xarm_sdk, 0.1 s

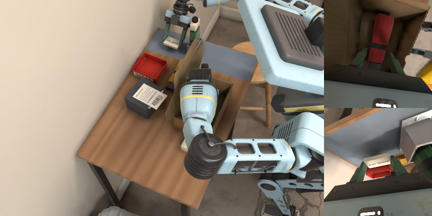R 714 -188 808, 7 53 -85, -99 13 0, 68. L 470 101 834, 0 -21 -98, -100 2 0, 61. Base. Camera 251 804 1944, 27 -47 -84, -91 -40 -7
right.set_servo_cartesian([713.7, -187.7, 808.4, 179.8, 32.1, -97.7])
right.set_gripper_position(523)
left.set_servo_cartesian([470.2, 100.5, 833.9, -179.8, -11.9, -91.4])
left.set_gripper_position(470)
base.move(0.0, 0.0, 0.0)

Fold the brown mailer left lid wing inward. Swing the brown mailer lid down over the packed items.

right.set_servo_cartesian([713.7, -175.3, 857.4, 179.8, 32.1, -97.2])
right.set_gripper_position(446)
left.set_servo_cartesian([463.2, 135.8, 858.7, -180.0, -15.0, -91.9])
left.set_gripper_position(452)
base.move(-0.1, 0.0, 0.0)
